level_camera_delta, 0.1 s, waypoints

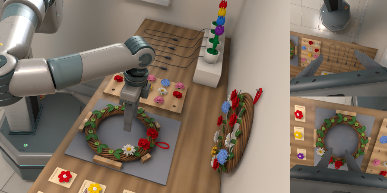R 30 643 618, 0 100 -1, 27 1 96, 50. L 2 415 1188, 0 100 0, -8 0 100, 128. Camera 728, 8 65 76, 99 -12 0

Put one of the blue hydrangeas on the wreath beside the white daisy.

R494502612502501500500 L500500500500500500500
